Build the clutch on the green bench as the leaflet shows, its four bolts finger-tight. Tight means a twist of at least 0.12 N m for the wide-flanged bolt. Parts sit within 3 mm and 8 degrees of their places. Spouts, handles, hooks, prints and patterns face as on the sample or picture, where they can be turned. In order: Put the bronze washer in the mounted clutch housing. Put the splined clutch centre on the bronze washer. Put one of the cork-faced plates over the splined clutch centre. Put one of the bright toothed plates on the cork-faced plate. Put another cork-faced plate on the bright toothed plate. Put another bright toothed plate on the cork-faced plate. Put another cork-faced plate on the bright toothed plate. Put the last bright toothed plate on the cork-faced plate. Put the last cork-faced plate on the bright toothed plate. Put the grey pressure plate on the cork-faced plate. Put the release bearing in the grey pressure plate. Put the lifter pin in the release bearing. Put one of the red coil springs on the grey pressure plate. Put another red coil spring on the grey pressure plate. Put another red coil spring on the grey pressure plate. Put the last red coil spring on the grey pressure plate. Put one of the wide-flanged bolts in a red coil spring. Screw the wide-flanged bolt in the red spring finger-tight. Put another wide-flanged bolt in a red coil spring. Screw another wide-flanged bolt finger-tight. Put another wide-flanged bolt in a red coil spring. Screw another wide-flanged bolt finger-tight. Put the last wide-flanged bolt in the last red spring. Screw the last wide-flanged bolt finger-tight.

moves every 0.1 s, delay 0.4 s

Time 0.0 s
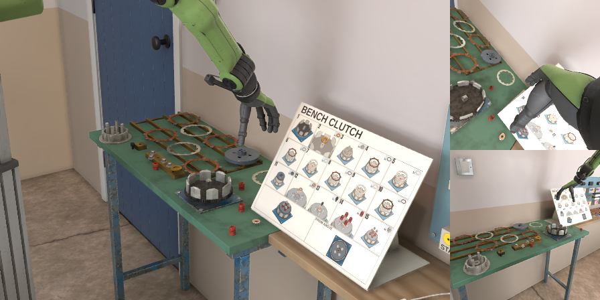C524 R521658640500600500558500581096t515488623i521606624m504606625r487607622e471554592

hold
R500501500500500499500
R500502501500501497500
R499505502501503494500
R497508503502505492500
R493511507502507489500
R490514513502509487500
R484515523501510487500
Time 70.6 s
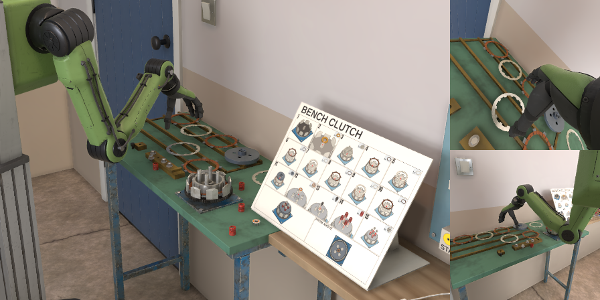C524 R467687738502600500560498580096t515482620i521612621m504612622r488614618e421677664

R500532500
R500523500
R500516500
R500510500
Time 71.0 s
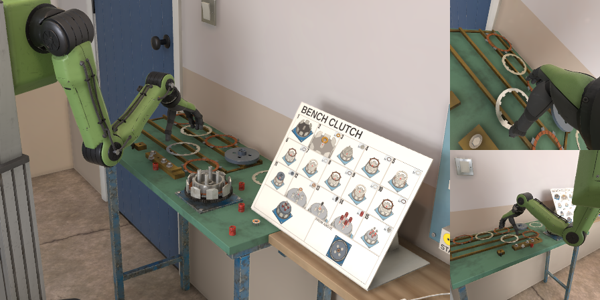C524 R468699738502600500560499580096t515482620i521612621m504612622r488614618e418678660

hold
R500501500
hold
hold
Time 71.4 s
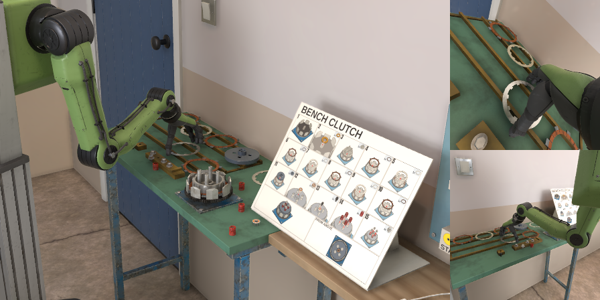C524 R468710738502600500559499580096t515482620i521612621m504612622r488614618e416679657

Rt500504502i501497501m500497501r499497501
hold
Rt501504502
Rt501504502i500497501m500497501r499497501
Rt501504502
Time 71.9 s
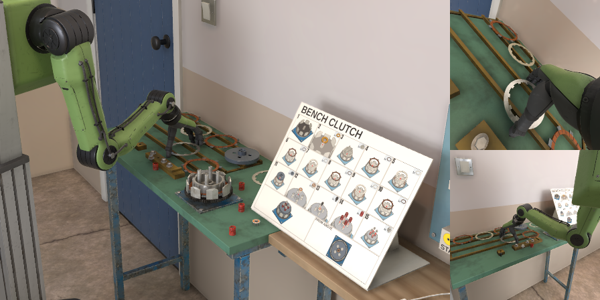C524 R468711738502600500559498580096t515482620i521612621m504612622r488613618e416679657

Rt500504502m500497501r500497501
Rt501505502i500497501r500497501
hold
Rm500498500r500497501
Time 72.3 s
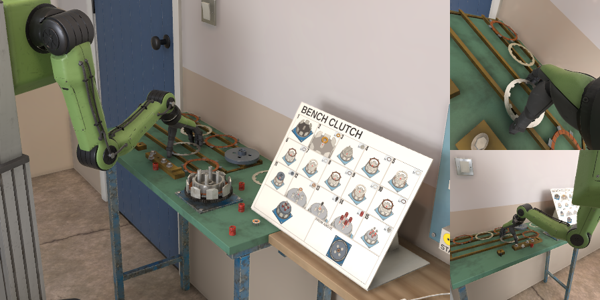C524 R468711738502600500559498580096t516486622i522608622m504609623r486609620e416679657

Rt500504501
Ri500498500r500497501
hold
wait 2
R500498500
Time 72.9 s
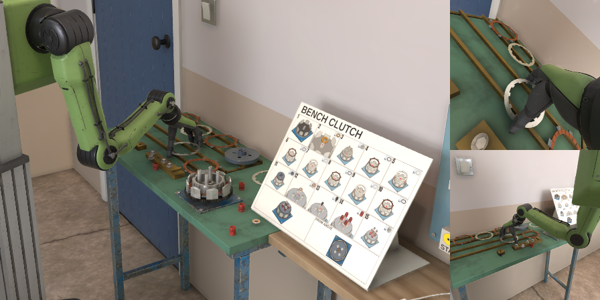C524 R468711738502600500559499580096t517486623i522608622m504608623r486605621e416679657

R500496500
R500492500
R500490500
R500490500
R500491501
hold
